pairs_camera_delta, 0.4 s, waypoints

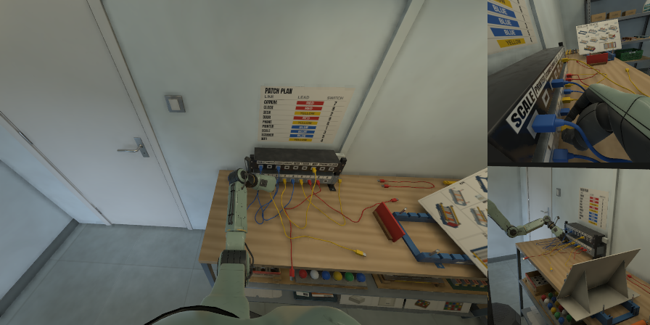R 137 103 956, 17 12 98, 96 22 -19, 1, tips 16 43 148, 22 71 150, 8 54 75, -14 52 67. Base. Head -43 41. Camera 782, 0 -75 -66

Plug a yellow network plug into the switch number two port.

position x=+0 y=-1 z=+5 rotation rx=-0.4 ry=+0.3 rz=+0.3 grip=-1 thumb thumb_x=+8 thumb_y=+35 thumb_z=-14 index index_x=+7 index_y=-36 index_z=-17 middle middle_x=+0 middle_y=+0 middle_z=+0 ring ring_x=+0 ring_y=+0 ring_z=+0 | base forward=+0 left=+0 turn_left=+0.0 | head pan=+0.1 tilt=+0.0
